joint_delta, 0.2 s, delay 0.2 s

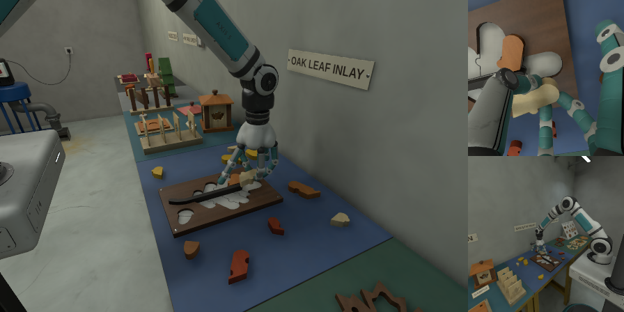R joints -6 38 97 0 45 74, 619 53 68, 0 -1 -100, 38 -93 1, 28, tips 0 -22 146, 89 -29 145, 13 18 146, -13 18 146, -98 -32 141. Torso joints 706. Base. Camera 330 -461 439, 35 80 -48, 92 -40 -1

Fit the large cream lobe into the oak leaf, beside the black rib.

R520465562502476853485t500512494i500500500m496489495r504492496l498499499 B500500500
